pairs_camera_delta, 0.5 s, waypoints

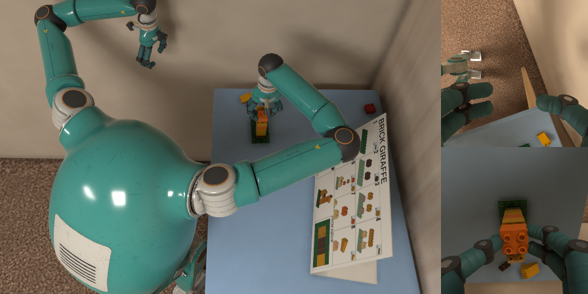R 139 -107 1368, -1 51 86, -100 1 -2, 25, tips 0 -21 144, 12 21 146, -12 21 146. L -219 -299 1410, 1 52 86, 47 -76 45, 45, tips 0 32 129, 12 -30 130, -12 -30 130. Base. Camera 1253, -2 -51 -86

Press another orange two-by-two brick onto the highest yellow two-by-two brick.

R: position x=+0 y=+7 z=+12 rotation rx=-0.2 ry=+0.5 rz=-0.4 grip=-15 thumb thumb_x=+0 thumb_y=+29 thumb_z=-14 index index_x=+0 index_y=-23 index_z=-9 middle middle_x=+0 middle_y=-22 middle_z=-9 | L: position x=+0 y=+1 z=-1 rotation rx=-0.2 ry=+0.2 rz=+0.4 grip=+1 thumb thumb_x=+0 thumb_y=+1 thumb_z=+0 index index_x=+0 index_y=+0 index_z=+0 middle middle_x=+0 middle_y=+0 middle_z=+0 | base forward=+0 left=+0 turn_left=+0.0
